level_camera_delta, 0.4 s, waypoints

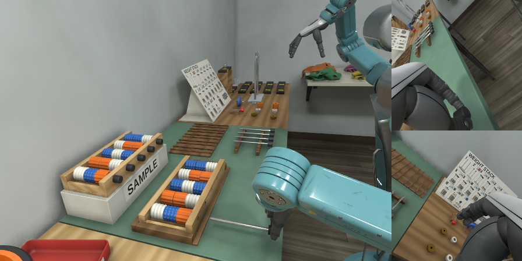R 447 130 1077, 0 100 0, -88 0 47, 96, tips 15 -12 123, 21 106 124, 4 106 125. L 139 403 420, -5 100 2, -22 1 -98, 6, tips 15 -32 124, 16 -61 125, 6 -45 63. Base. Camera 447, -3 37 93, 100 7 0

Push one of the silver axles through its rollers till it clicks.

L403505534504495513494t503481494i503518493m500501501 B500500500
